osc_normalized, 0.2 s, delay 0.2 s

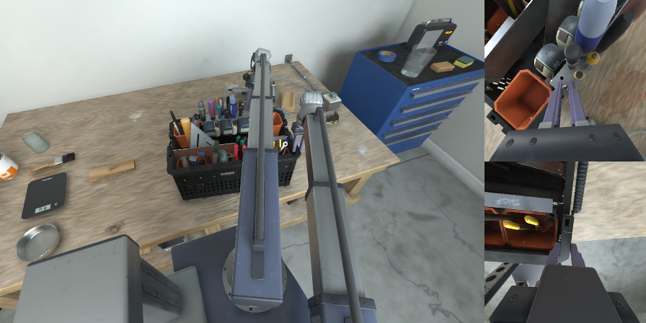R 415 588 239, 0 0 -100, 99 -17 0, 21. L 301 881 260, -34 -24 -91, -56 83 -1, 12. Camera -15 75 934, 21 59 -78, 94 -33 0

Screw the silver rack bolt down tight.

[0.000, 0.000, 0.000, 0.000, 0.000, 0.000, 0.55, 0.002, 0.003, -0.001, 0.000, 0.000, -0.331, 0.77]
